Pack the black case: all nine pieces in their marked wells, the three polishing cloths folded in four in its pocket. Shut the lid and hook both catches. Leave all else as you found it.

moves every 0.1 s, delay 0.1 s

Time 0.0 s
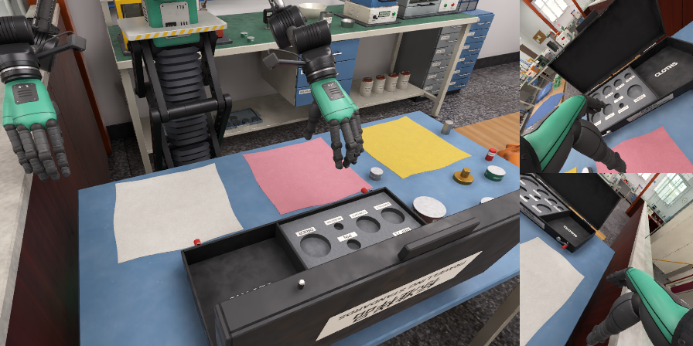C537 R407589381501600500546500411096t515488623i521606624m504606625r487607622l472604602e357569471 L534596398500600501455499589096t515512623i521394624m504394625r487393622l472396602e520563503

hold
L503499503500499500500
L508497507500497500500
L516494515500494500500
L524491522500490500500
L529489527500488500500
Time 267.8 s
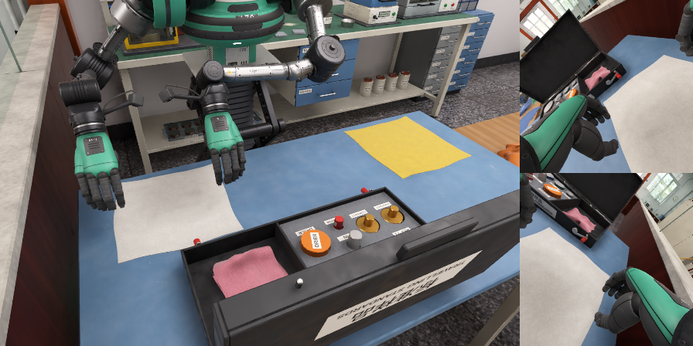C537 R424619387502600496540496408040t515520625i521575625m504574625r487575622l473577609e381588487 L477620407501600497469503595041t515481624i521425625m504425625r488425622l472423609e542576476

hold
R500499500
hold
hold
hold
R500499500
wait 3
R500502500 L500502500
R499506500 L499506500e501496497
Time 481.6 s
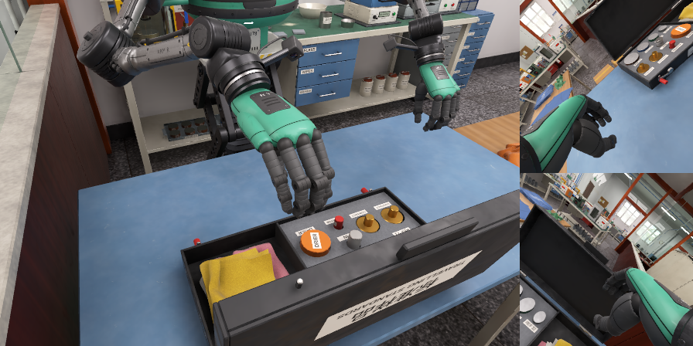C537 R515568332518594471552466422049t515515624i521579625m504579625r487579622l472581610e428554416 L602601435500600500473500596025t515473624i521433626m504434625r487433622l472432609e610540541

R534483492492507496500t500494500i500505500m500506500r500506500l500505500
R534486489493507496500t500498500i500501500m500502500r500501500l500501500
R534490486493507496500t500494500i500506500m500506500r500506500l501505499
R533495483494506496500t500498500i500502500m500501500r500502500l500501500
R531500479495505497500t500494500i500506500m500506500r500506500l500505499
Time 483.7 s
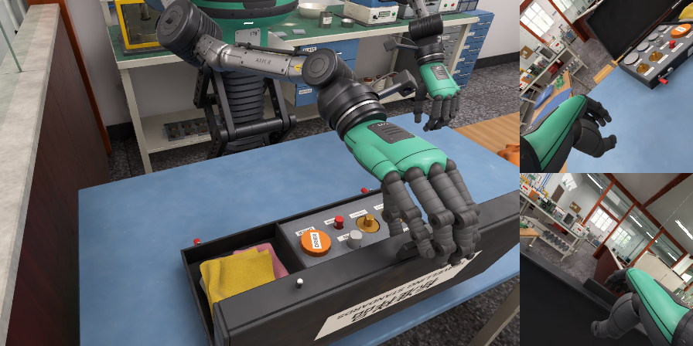C537 R546569313521585452534448422070t515505624i522589625m504589625r487590622l472591608e467545416 L602601435500600500473500596025t515473624i521433626m504434625r487433622l472432609e610540541

R499508503
R499504501
hold
R500500500
hold
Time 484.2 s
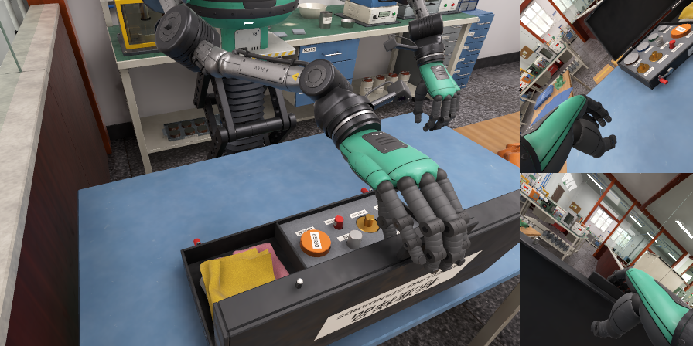C537 R545572314521585452534448422070t515505624i522589625m504589625r487590622l472591608e466547416 L602601435500600500473500596025t515473624i521433626m504434625r487433622l472432609e610540541

Rt500501500i499499500m500499500r500499500
R499498502
R499497504501500501500e494500498
R498497505502500501500t501502500i500499500r500498500l500498501e494499498
R498496505502500501500t500501500m500499500r500499500l500499501e495499498
R498497505502500501500t500502500i500498500m500498500r500498500l500497501
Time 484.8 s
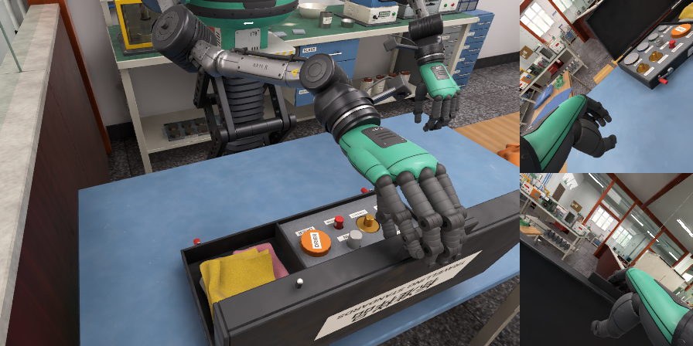C537 R545571316520586454535449421067t515506624i521588625m504588625r487588622l472591609e464547416 L602601435500600500473500596025t515473624i521433626m504434625r487433622l472432609e610540541

R498497505502500501500t500505500i500497500r500494500l501493500
R498497505502500501500t501509500i500495500m500498500l501500500
R498497505502500501500t501513499i500493500m500497499l500501500
R498497505503501501500t500499500i500499500m500499500r500501500l500499500
R498496505i500499500m500498500l499499500
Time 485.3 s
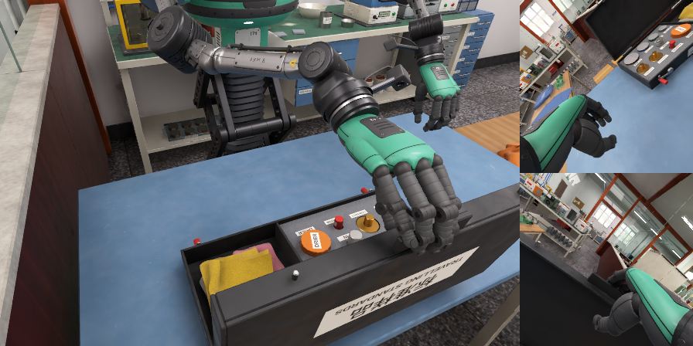C537 R544570318519588456536453419053t516516624i521584625m504585625r487583622l472590609e462547415 L602601435500600500473500596025t515473624i521433626m504434625r487433622l472432609e610540541

R498496505502500501500
R497496505502500501500t500498500i500498500m500498500r500499500l500496500
R497496505502500501500i500497500
R497496505502500501500t500501500i500499500r501500500l501494500
R498496505502500501500t500507500i500497500m500499500r500499500l500498500
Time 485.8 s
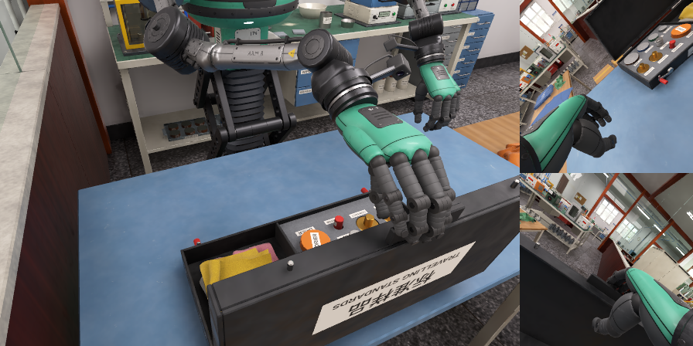C537 R543568321517590460536457418058t515510624i521583625m504583625r487584622l472586609e461547415 L602601435500600500473500596025t515473624i521433626m504434625r487433622l472432609e610540541

R498497505502500501500t501512499i500495500m500497500r500499500l500498500
R498497505502500500500t501518498i500491500m500496500r500498500l500498501
R498497505502500500500t500509499i500495500m500498500
R497497505502500501500t499493501i500499500m500498500r500497500l500498500
R498497504502500501500
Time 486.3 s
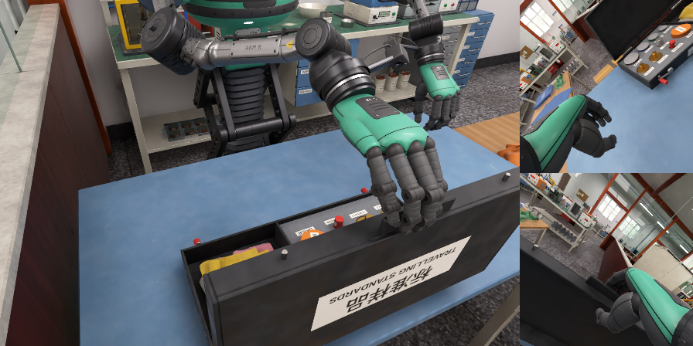C537 R542567323516592463537460416039t516526623i521578625m504580625r488582622l473583610e459548415 L602601435500600500473500596025t515473624i521433626m504434625r487433622l472432609e610540541

R499498503
R499499501501500500500
hold
hold
R499497501501500501500r500496500l500497500
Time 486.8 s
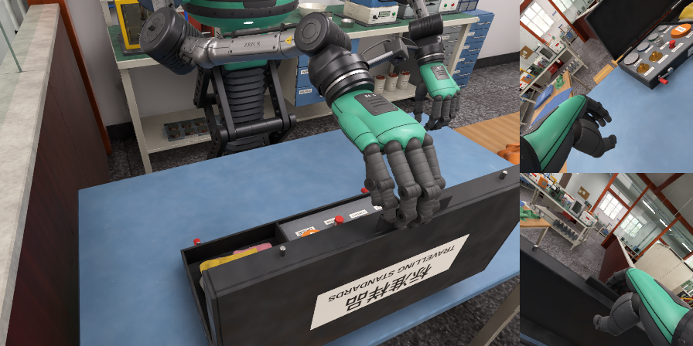C537 R541567324515592465537462415050t515515625i521580625m504580625r487581622l473582609e459547414 L602601435500600500473500596025t515473624i521433626m504434625r487433622l472432609e610540541

R499496502502500501500t501506500i500497500m500498500r500493500l500494500
R499495502502500501500t501517497i500491499m500495499r500498499l500496500
R499496503502500501500t502521496i500489499m500494499r500497499l500496500
R499495503502500501500t502526492i500485497m500491498r500496499l500496500
R499495503503500501500t501516495i500489498m500494499r500497500
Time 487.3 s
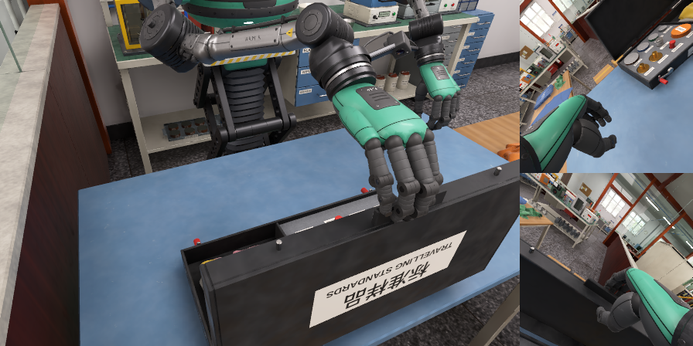C537 R541565325514594468538465414027t516531622i521572625m504574624r487576621l473576609e459546414 L602601435500600500473500596025t515473624i521433626m504434625r487433622l472432609e610540541

R499496502503500501500t501514496i500488497m500495499r500497500
R499495502502500501500t501513496r500497500
R499495503502500501500t501514495r500497500
R499494503502500501500t501515494r500497500
R499493503502500501500t501516493r500497500
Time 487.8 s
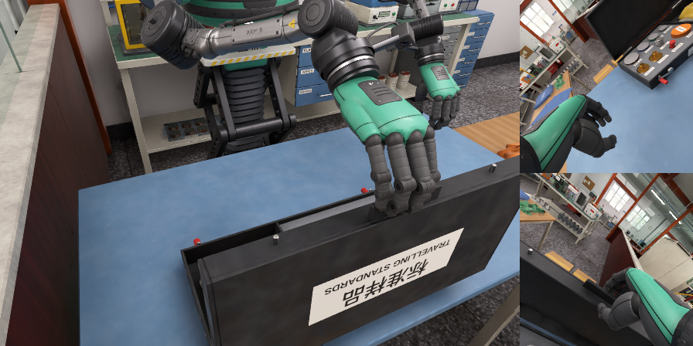C537 R540564326511596474538471412021t516535622i521570625m504571624r487572621l473574609e460544414 L602601435500600500473500596025t515473624i521433626m504434625r487433622l472432609e610540541

R499493503t502523491i499483496m500490499r500497499l500496500
R498497504502500501500t501512495i499487497m500490498r500496499l500492500
R498497504502500501500t501510497i499486497l500492500
R495499506500500500500t501509497i500486496m500494499l500493500
R492500510498500499500t501506498i500489497m500495500l500495500
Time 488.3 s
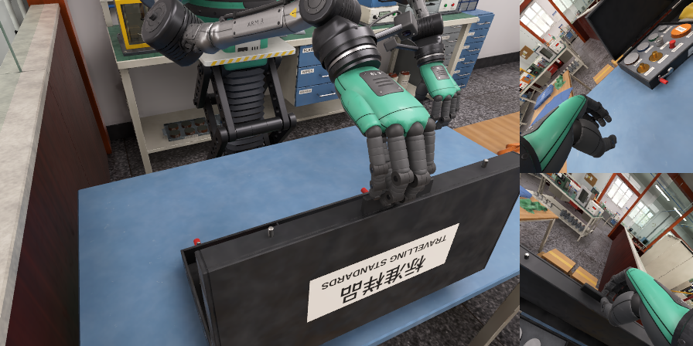C537 R540562328510597477539475411003t517546619i520563624m504564624r487567620l473566609e461543413 L602601435500600500473500596025t515473624i521433626m504434625r487433622l472432609e610540541

R490502514496500498500t500503500i500491498m500497500r500500501l500496500
R490503516495500498500t499498501i499494499m500499500r500501501
R490504517494500498500t498496502i499496499
R490506517494500498500t498494502i500498499m500501500
R490507518494500497500i500499500m500499500l500499500
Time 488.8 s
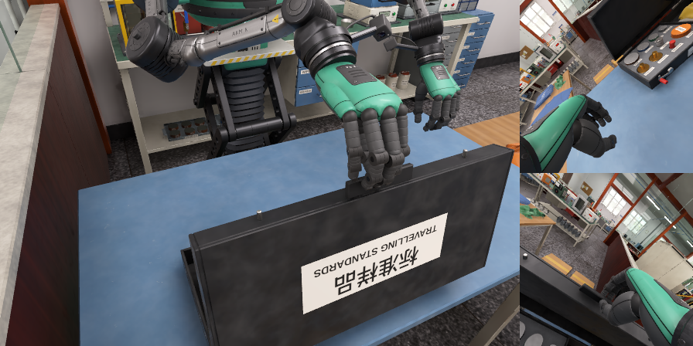C537 R536563335513594468538465414006t516541621i521561625m504563625r487568621l473561609e452552415 L602601435500600500473500596025t515473624i521433626m504434625r487433622l472432609e610540542

R491506519495500497500t499496501i500501500
R492506519494500497500t500496501e479514506
R492506519494500498500t500491502i500503501m500502501r500497500l500506500
R493507518494500498500
R495505511
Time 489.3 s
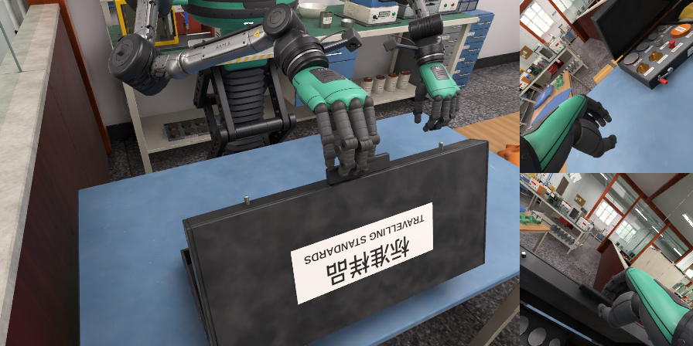C537 R531566345518589458536454419016t515533623i521564625m504564625r487566621l473563609e440560418 L602601435500600500473500596025t515473624i521433626m504434625r487433622l472432609e610540541

hold
R500500500
R500500500500500500500
R499501503499500499500
R497504507498500499500
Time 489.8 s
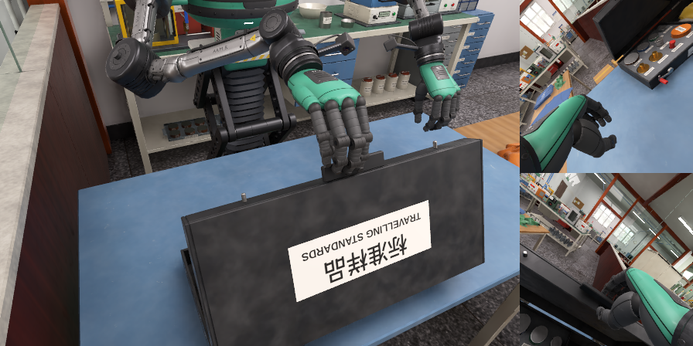C537 R531567346519588456535452420021t515529624i521565626m504565626r487565621l473566609e437563420 L602601435500600500473500596025t515473624i521433626m504434625r487433622l472432609e610540541

R495506510497500498500
R495506512497500498500
R495507512497500498500
R495507512496500499500
R494509513496500499500
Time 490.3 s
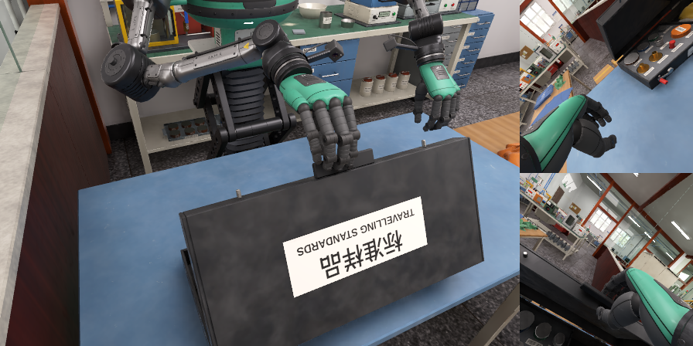C537 R528570352522585451533447422021t515529624i521565626m504565626r487565621l473567609e433566423 L602601435500600500473500596025t515473624i521433626m504434625r487433622l472432609e610540541

R494509514496500499500
R494510514496500498500
R494510514496500498500
R494512514496499498500
R494512514496499498500
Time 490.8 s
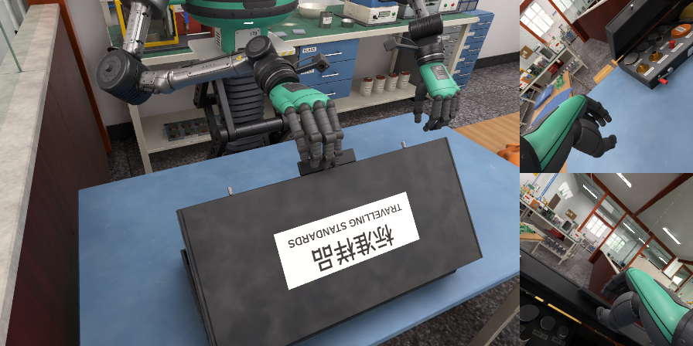C537 R525575359524580445532440427021t515529624i521565626m504565626r487565621l473567609e427571429 L602601435500600500473500596025t515473624i521433626m504434625r487433622l472432609e610540541

R494513514496500498500
R494514513495500498500e489506511
R494515513495500498500
R494515513495500498500t500501500
R495515513496500498500
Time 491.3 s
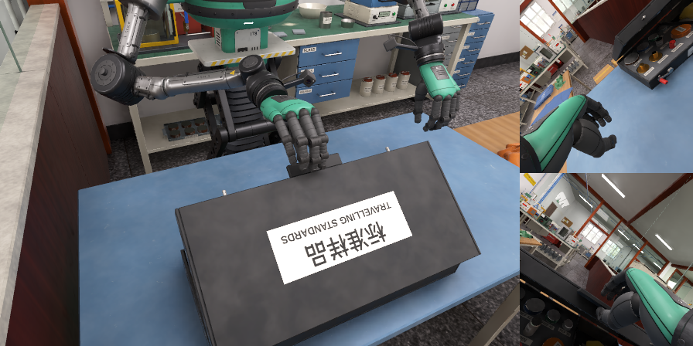C537 R522582365527574439530433432022t515528624i521565626m504565626r487565621l473567609e420575435 L602601435500600500473500596025t515473624i521433626m504434625r487433622l472432609e610540541

R495515512496500498500
R495516511496500498500t499502500
R495516510496500499500
R496516509496500499500t500503500
R496515509496500498500
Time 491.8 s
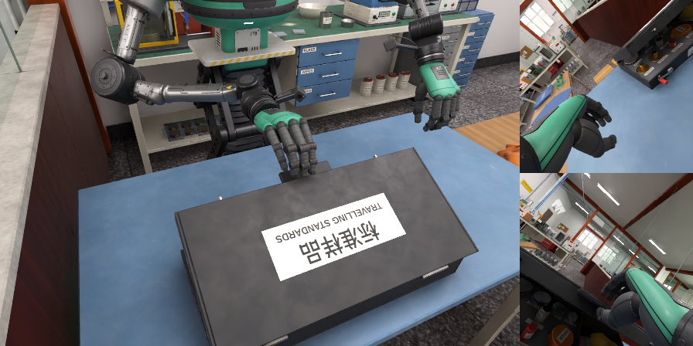C537 R520590371529569433528427437021t515528625i521565626m504565626r487565621l473567609e416579442 L602601435500600500473500596025t515473624i521433626m504434625r487433622l472432609e610540541

R496516508497500498500
R497516507497500499500t500502499
R497515506497500499500e498502506
R497514506497500499500e498502505
R497513505497500499500e498502505
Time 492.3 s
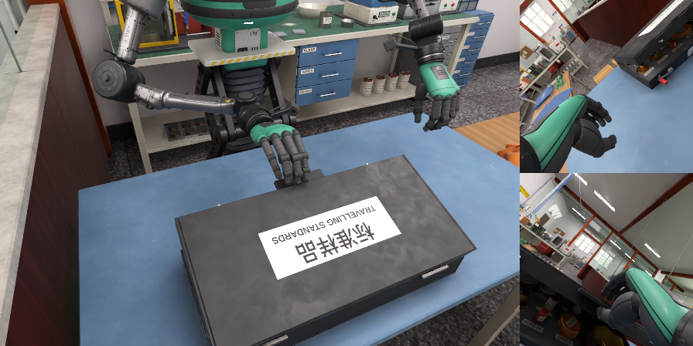C537 R518598375531564429526423442020t515530624i521565626m504565626r487565621l473567609e415581448 L602601435500600500473500596025t515473624i521433626m504434625r487433622l472432609e610540541

R498513505497500499500
R498511505498500498500
R499511504498500499500
R499507503
hold
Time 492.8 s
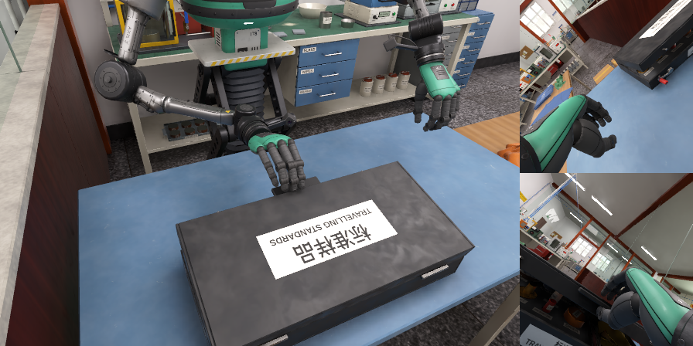C537 R517604377532560427524420445020t515530624i521565626m504565626r487565621l473567609e414582451 L602601435500600500473500596025t515473624i521433626m504434625r487433622l472432609e610540541

Rt500501500
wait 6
R499500500
R499502501499500499500
R499504501t500502499
R499505502499500499500
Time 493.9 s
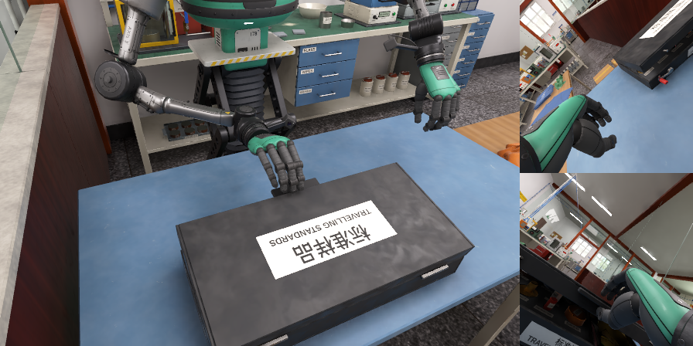C537 R517605377532559426524420446021t515529625i521565626m504565626r487565621l473567609e414583451 L602601435500600500473500596025t515473624i521433626m504434625r487433622l472432609e610540541

R499505502
R499506502499500499500t500502500
R499505502498500499500
R499505502
R499505501499500500500
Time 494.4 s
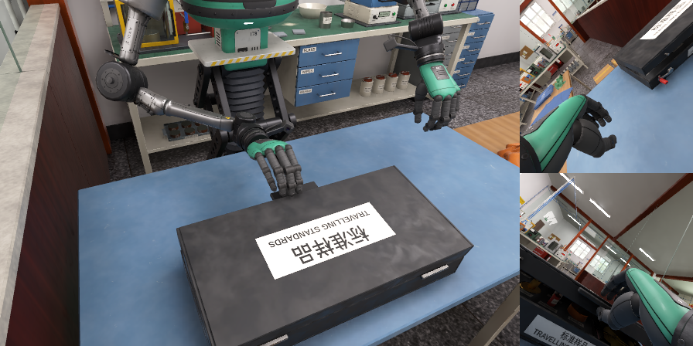C537 R517608378533557425522418448021t515529624i521565626m504565626r487565621l473567609e415583452 L602601435500600500473500596025t515473624i521433626m504434625r487433622l472432609e610540541

R499506501499500500500
R499506501
R499506501499500499500
R499505501
R500504501499500500500
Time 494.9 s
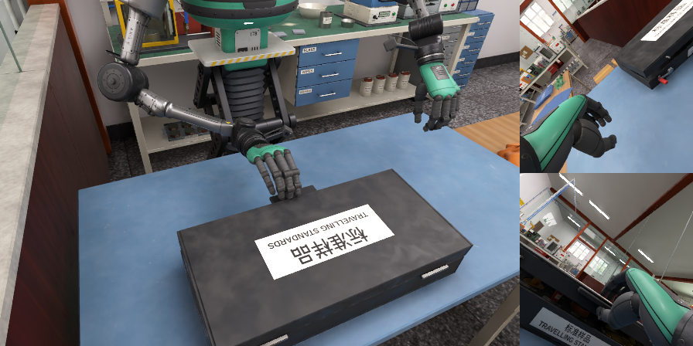C537 R516611378534556424522417449020t515529624i521565626m504565626r487565621l473567609e415584453 L602601435500600500473500596025t515473624i521433626m504434625r487433622l472432609e610540541

R500504501499500500500
R500505501
R499504501499500499500
R499504501
R499504500499500500500
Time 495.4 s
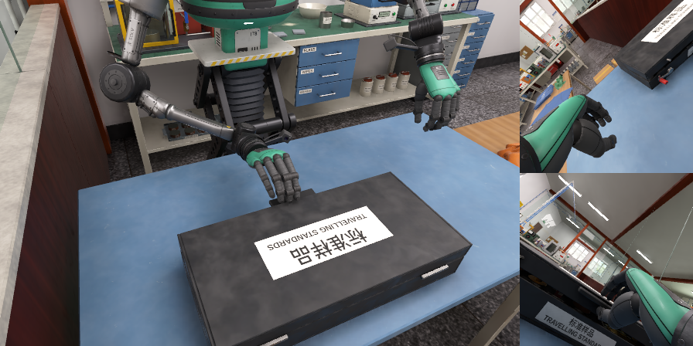C537 R516613379534554423521416450021t515529624i521565626m504565626r487565621l473567609e416584453 L602601435500600500473500596025t515473624i521433626m504434625r487433622l472432609e610540541

R500503500
R500503500499500500500
R500503501t499502499
R499503501
R499503500500500499500
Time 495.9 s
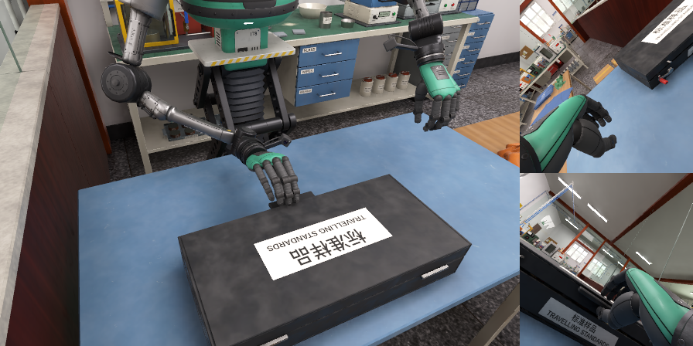C537 R516615379534553422521415452020t515529624i521565626m504565626r487565621l473567609e417585453 L602601435500600500473500596025t515473624i521433626m504434625r487433622l472432609e610540541

R500503500
R500503500
R500503501t500499501
R500504501i500499500
R500505500m500499499
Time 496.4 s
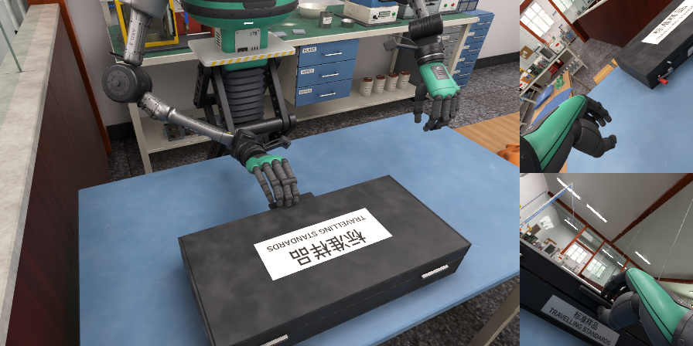C537 R516617379534552422520415452021t514530624i521566626m504566626r487565621l473567609e417585453 L602601435500600500473500596025t515473624i521433626m504434625r487433622l472432609e610540541

R500500500500500500500i500498499m500498499
Ri500497499m500497499
Rm500496499
Ri500497499
hold
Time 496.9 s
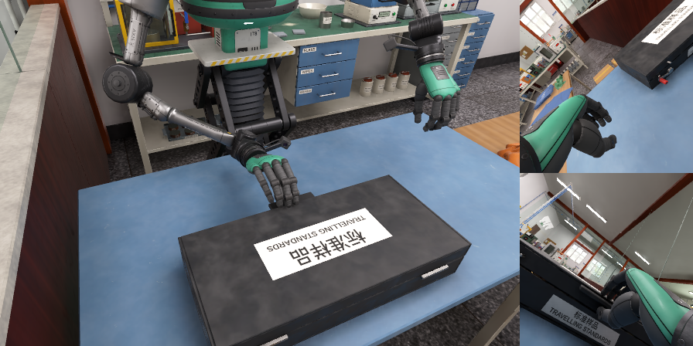C537 R516617379534552422520414452021t514529625i521565626m504565625r487565621l473567609e417585453 L602601435500600500473500596025t515473624i521433626m504434625r487433622l472432609e610540541

hold
Rm501497499
Ri500497499 L499500499
L498500499
L498500499
L497499499500499500500
Ri500498500 L496500498l500499500
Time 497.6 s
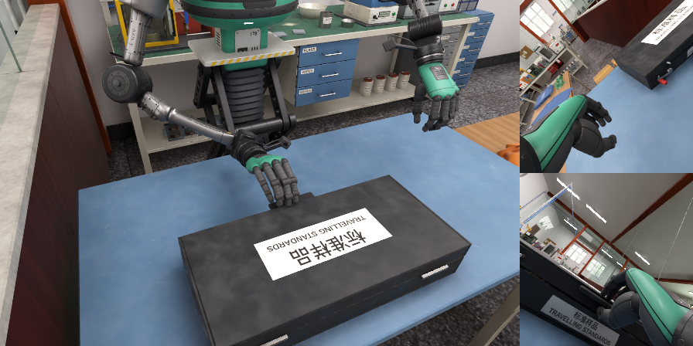C537 R516616379534552422520414452020t514529625i521564625m505565625r487565621l473567609e417585453 L601601435500600500473500596025t515473624i521433626m504434625r487433622l472432609e610540541

L495500498499498501500
Rm499497500 L494500497499496501500
L494500497499495501500
L493500496499494501500
Rm500497499 L492501496499493502500
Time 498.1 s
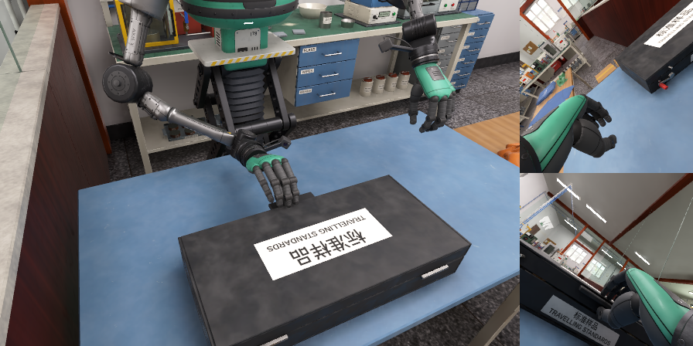C537 R516616379534552422520414452020t514529625i521564625m504564626r487565621l473567609e417585453 L598601433498600499466501594025t515473624i521433626m504434625r487433622l472431609e609544540

L491501496499492502500m500499500
L491501496499491502500
L490501495498490503500
L490501495498489503500
L491501495498489503500
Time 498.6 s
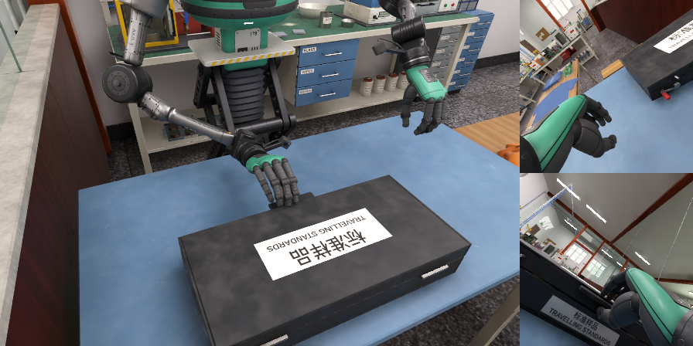C537 R516616379534552422520414452020t514529625i521564625m504564626r487565621l473567609e417585453 L593602431495600496452501588025t515473624i521433626m504433625r487433622l472431609e608549538

L491501495498488503500
Rm501497499 L491502495498488503500t500501500
Rm501497498 L490502495498488503500
L490502495498487503500
L491502495498486503500
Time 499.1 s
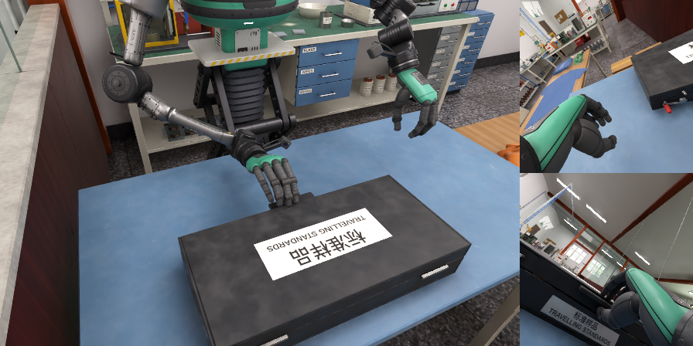C537 R516616379534552422520414452020t514529625i521564625m504564625r487565621l473567609e417585453 L588603429491599491435501576026t515474624i521433626m504433625r487433622l472431609e605557534

Rm500498499 L491502495497486503500
L491502495497486503500
L490503495498486504500i500499500r500499500
L491503495498486504500
R500501500 L491503495498486503500
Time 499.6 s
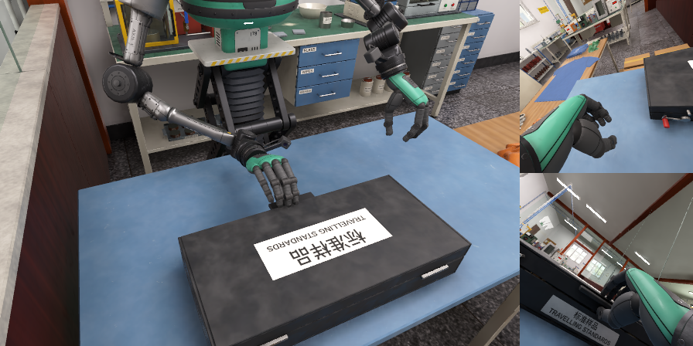C537 R516616379534552422520414452020t514529625i521564625m504564625r487565621l473567609e417585453 L583604425488598483416499554026t515474624i521433626m504433625r487432622l472431609e598567527

L491503495497485503500
L491503495497485504500e488513487
Rm499498500 L491504495498485504500e488511486
L491504494498485503500
L491504494498485503500
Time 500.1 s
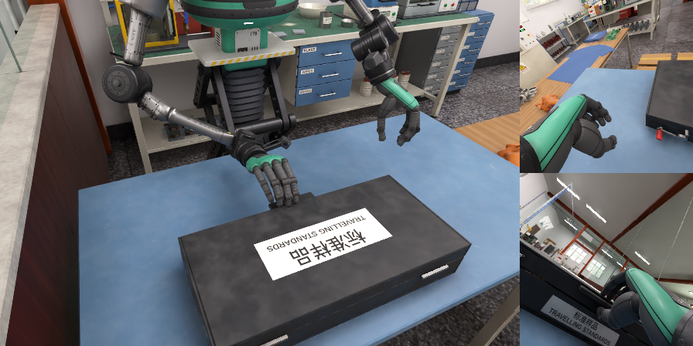C537 R516616379535552422520414452020t514529625i521564625m504564625r487565621l473567609e417585453 L578606422488596475405496530026t515474624i521432626m504433625r487432622l472431609e591574520

L491504495497486504500l501499500
L492504495497486504500
L492504495498486503500l500499500
L492504494498486503500
Rm501498499 L491504494498486503500
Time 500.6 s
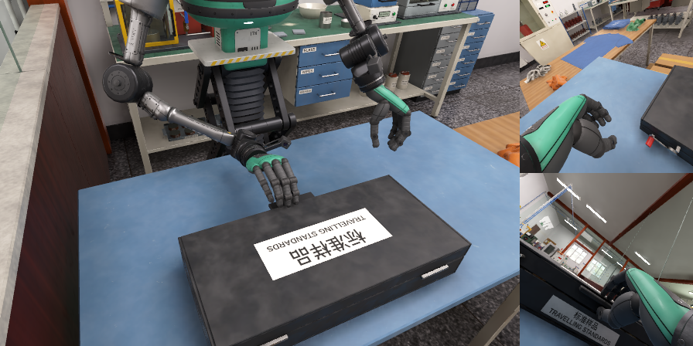C537 R516616379534552422520414452020t514529625i521564625m503564625r487565621l473567609e417585453 L574608419489594468401490505026t515474624i521432626m504433625r487432622l472430609e583580514

L491505494498486504500
L491505494497486504500t500501500m500499500
Ri500499500 L492506494497487503500
L493506495498488503500e488504488
L493505494498488503500
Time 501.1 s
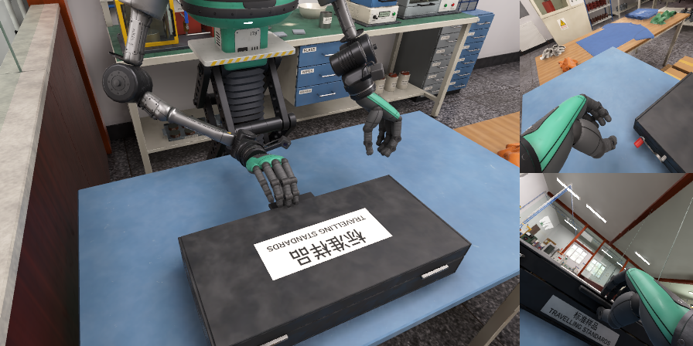C537 R516616379534552422520414452020t514529625i521564625m504564625r487565621l473567609e417585453 L570610416492592462402485484027t515474624i521432626m504432625r487432622l472430609e576583509

L493506494498488503500
Rm500498500 L492506494498489502500
L493506494499490502500r500499500
L493506494499490502500
L494507494498491503500
